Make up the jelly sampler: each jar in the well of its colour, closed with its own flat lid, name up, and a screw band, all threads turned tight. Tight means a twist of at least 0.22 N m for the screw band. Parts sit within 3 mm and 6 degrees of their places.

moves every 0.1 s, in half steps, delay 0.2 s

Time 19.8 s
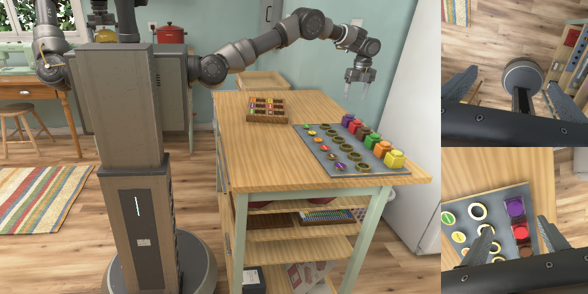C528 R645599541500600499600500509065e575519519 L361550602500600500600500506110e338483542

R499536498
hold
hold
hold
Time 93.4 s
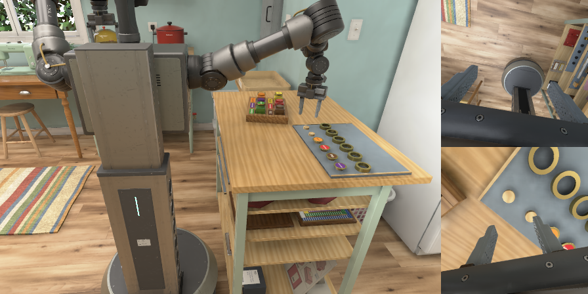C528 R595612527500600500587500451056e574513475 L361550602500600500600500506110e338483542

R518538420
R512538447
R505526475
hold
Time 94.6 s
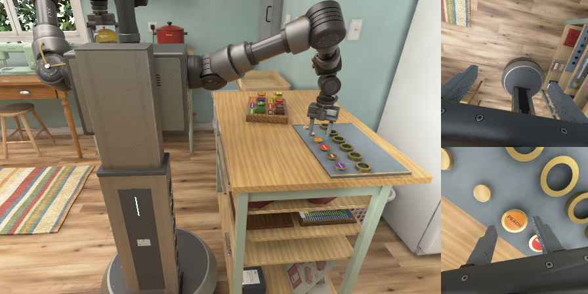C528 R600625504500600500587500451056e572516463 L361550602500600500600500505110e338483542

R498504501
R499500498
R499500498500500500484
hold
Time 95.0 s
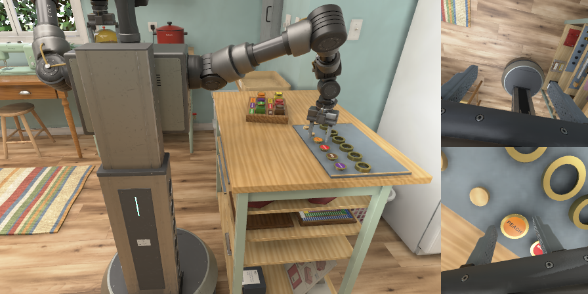C528 R600628504500600500587500451056e573518464 L361550602500600500600500505110e338483542

R500500500
hold
R497484504
R496456511
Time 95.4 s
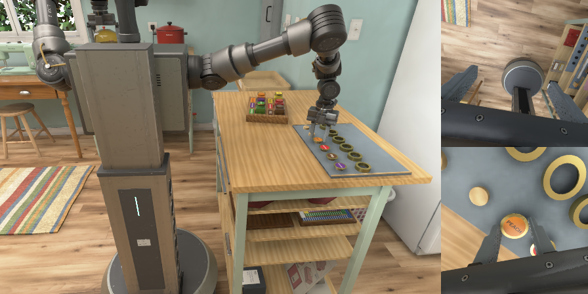C528 R600628504500600500587500451043e573518464 L361550602500600500600500505110e338483542

R486434531500502500500e487472500
R473428563500504500500
R459436589500506500500
R454452605
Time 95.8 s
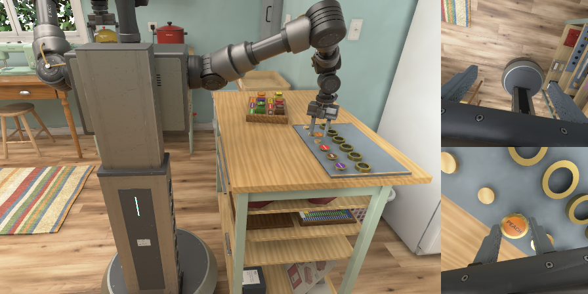C528 R599623505500600500587500451043e572514464 L361550602500600500600500505110e338483542

R452466611500506500500
R451476613501506502500
R451482613501506502500
R451486613500504500500
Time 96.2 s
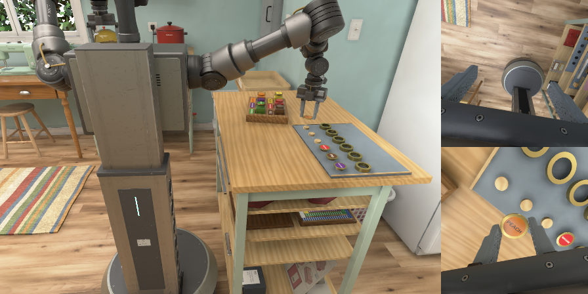C528 R591610526501600500585499448043e573512473 L361551602500600500600500506110e338483542

R451488613500506500500e513516598
R450490616e501502605
R450492616500506500500e492496609
R448494615e484492611
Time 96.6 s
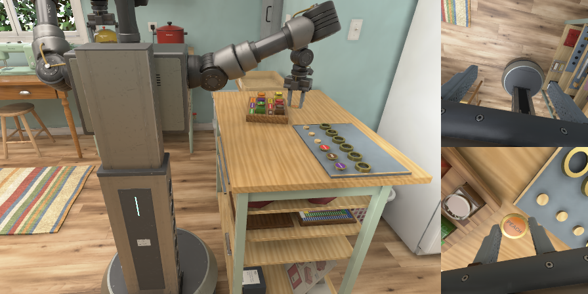C528 R581607548500600500583500444043e577516491 L361550602500600500600500506110e338483542

R449496617503506501500e471486613
R449498617503506501500
R450500619
R450500619502504499500
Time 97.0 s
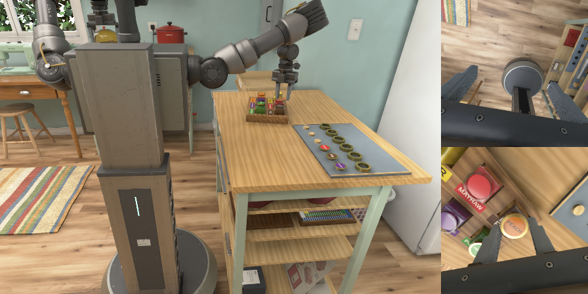C528 R572606570500600499581499441043e574514513 L361550602500600500600500506110e338483542

R450504616502504499500e443500606
R450506616503506501500e441510605
R454508605e442514594
R464510585503504501500
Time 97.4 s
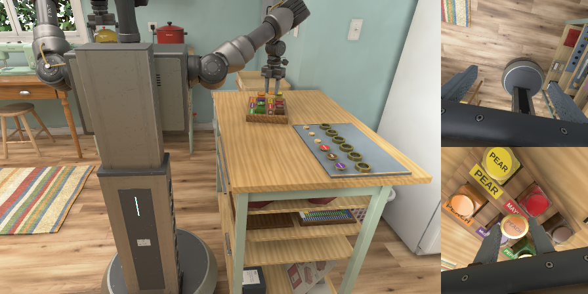C528 R563607590500600499579499438043e563511536 L361550602500600500600500505110e338483542

R476508554
R490502525
hold
R502498499
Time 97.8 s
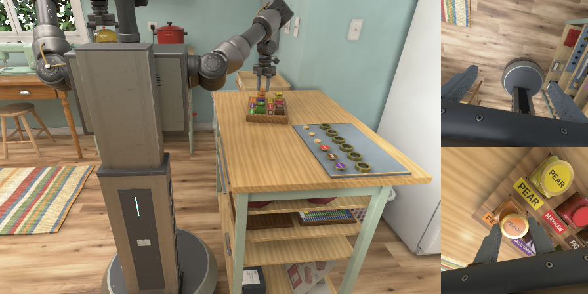C528 R555609610500600499576500436043e553514551 L361551602500600500600500505110e338483542

hold
R500502500
R498508501
R499514498
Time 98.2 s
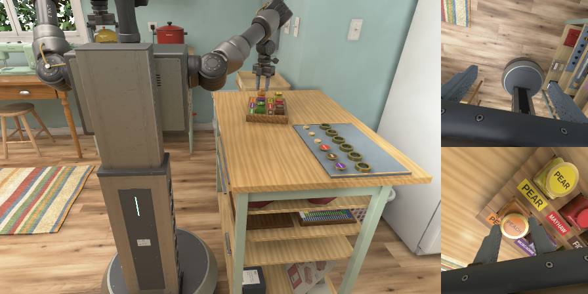C528 R554609611500600500577500436043e553514552 L361550602500600500600500505110e338483542

R499514498
R502510499
R500506500
hold
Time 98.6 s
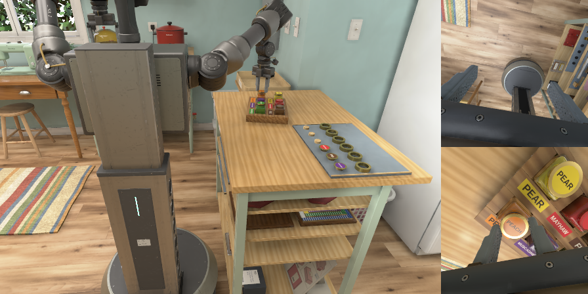C528 R554611611500600500577500436043e553515552 L361550602500600500600500505110e338483542

hold
R500500500
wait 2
R500500500500500500514
hold
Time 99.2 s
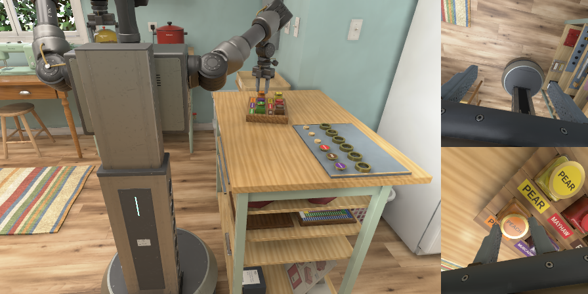C528 R554612611500600500577500436043e553516552 L361550602500600500600500505110e338483542

hold
hold
R502484495
R505458484
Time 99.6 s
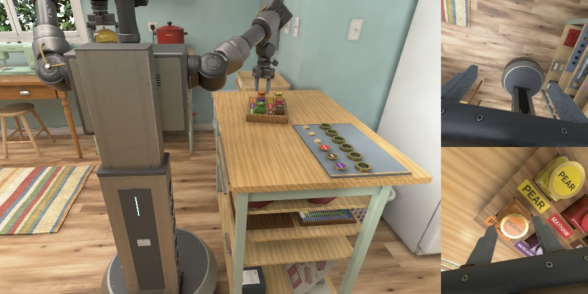C528 R554612611500600500577500436057e553516552 L361550602500600500600500505110e338483542

R514448460
R527462424
R537484399
R544496391
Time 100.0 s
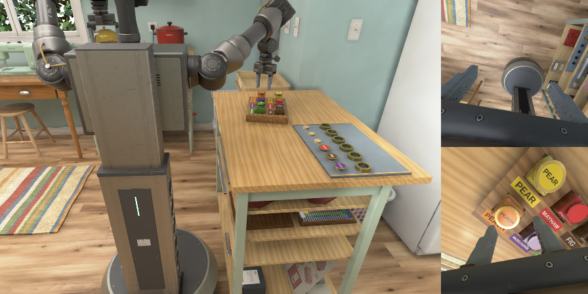C528 R556605606500600500577500436057e555512548 L361551602500600500600500505110e338483542

R544502391
R543504389e562524396
R541504390
R541504390e541518395
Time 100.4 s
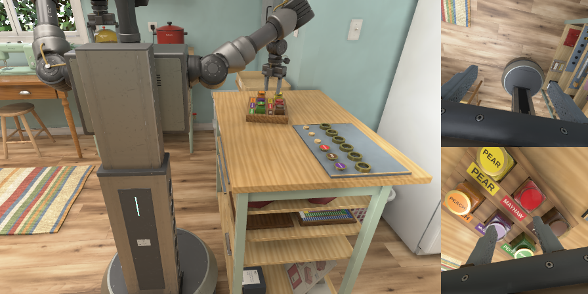C528 R564604585500600501577501436057e567511528 L361550602500600500600500505110e339483542

R541506390e527510397
R541508390e520508396
R541510390
R541510390
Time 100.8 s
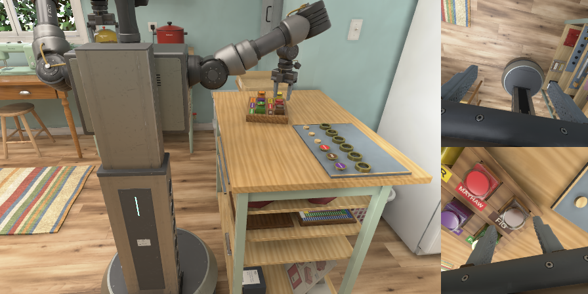C528 R572605563499600501577501436057e576515507 L361550602500600500600500505110e338483542

R542510387
R543510389
R543512389
R541514390
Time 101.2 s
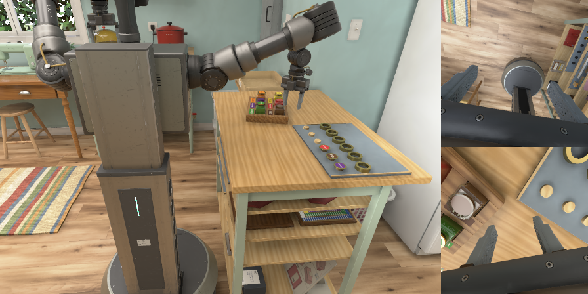C528 R580608542500600501577501436057e577515487 L361550602500600500600500506110e338483542

R540516391
R541518390
R542518392
R542520392
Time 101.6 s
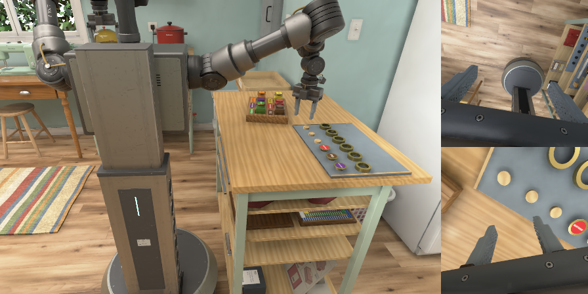C528 R588611520500600501577501436057e572512470 L361550602500600500600500506110e338483542

R539524394
R540530395
R535536409
R526538431
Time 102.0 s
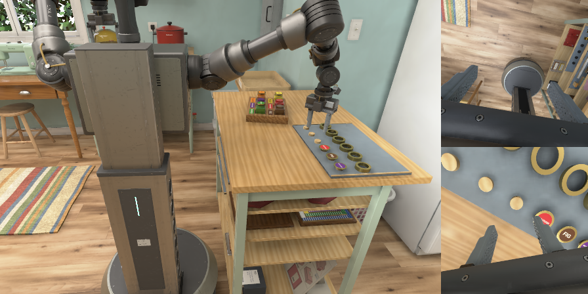C528 R595614502500600501577501436057e567511458 L361550602500600500600500505110e338483542

R514530462
R507516483
hold
hold
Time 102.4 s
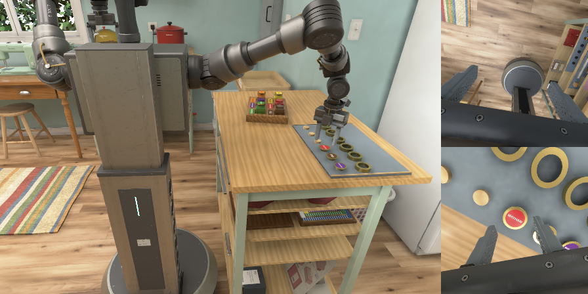C528 R601621488499600501577501436057e566514452 L361550602500600500600500505110e338483542

hold
R500516504
R501530506
R501532506
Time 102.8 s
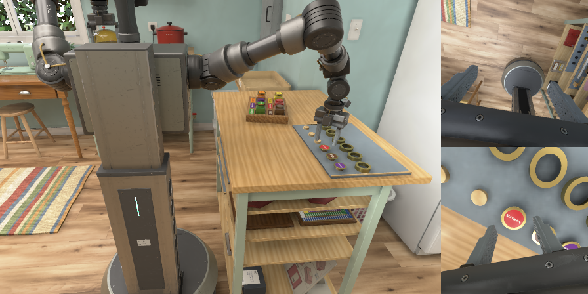C528 R601622487500600500577500436057e566514452 L361550602500600500600500505110e338483542

R501522502
R500512500
hold
hold
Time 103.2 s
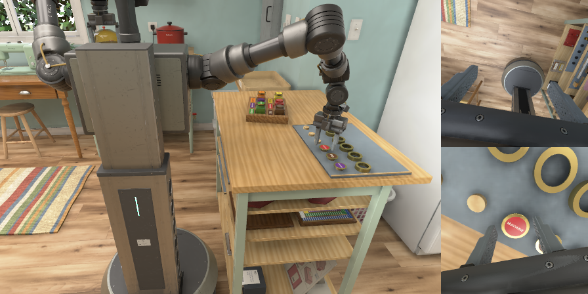C528 R601628488500600500577500436057e568517453 L361550602500600500600500505110e338483542

hold
R500500500500500500484
hold
hold
hold
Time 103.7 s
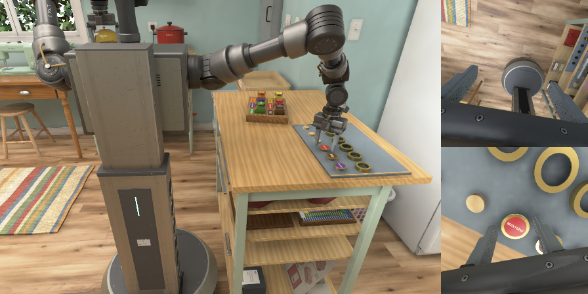C528 R601628488500600500577500436057e568518453 L361550602500600500600500505110e338483542

hold
hold
R498484505
R495458513
R489440537e488470508
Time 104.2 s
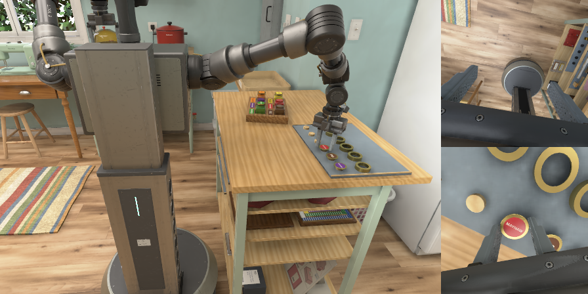C528 R601628488500600500577500436042e568518453 L361550602500600500600500505110e338483542

R478436569500504500500e498476523
R472446597500506500500
R468456612500506500500
R468468616500506500500
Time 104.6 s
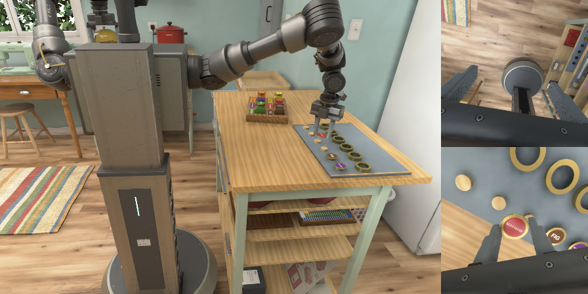C528 R599618495500600501576500435042e567513455 L361550602500600500600500506110e338483542

R467474617500506500500
R467478614500508500500
R466480615500506500500
R467484617500506500500
